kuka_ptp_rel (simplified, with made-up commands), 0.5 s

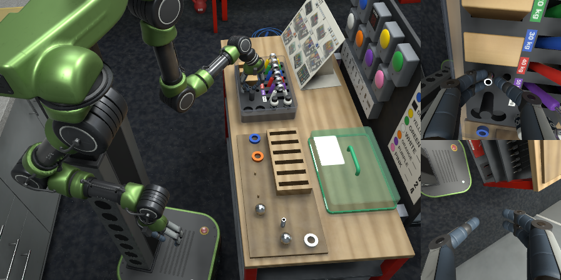R joints 3 -50 138 0 -108 0, 170 -225 957, 35 -2 -94, 94 -4 35, 40, tips 0 -29 145, 12 28 146, -12 28 146. L joints 59 -3 102 25 -74 134, 318 546 924, -7 -3 -100, 96 26 -8, 12, tips 0 14 146, 12 -14 147, -12 -16 147. Torso joints 768. Base. Camera 468 -673 2077, -18 60 -78, 98 21 -6

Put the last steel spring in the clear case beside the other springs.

R: PTP_REL {A1 0.15, A2 0.01, A3 0.00, A4 -0.04, A5 0.00, A6 -0.16}
R: GRIP(39.8)
L: PTP_REL {A1 -4.53, A2 -1.63, A3 14.14, A4 -0.20, A5 -11.27, A6 5.17}
L: GRIP(18.2)
L: SET_thumb({thumb_x 0.0, thumb_y 3.5, thumb_z 0.0})
L: SET_index({index_x 0.0, index_y -3.2, index_z 0.0})
L: SET_middle({middle_x 0.0, middle_y -2.3, middle_z 0.0})
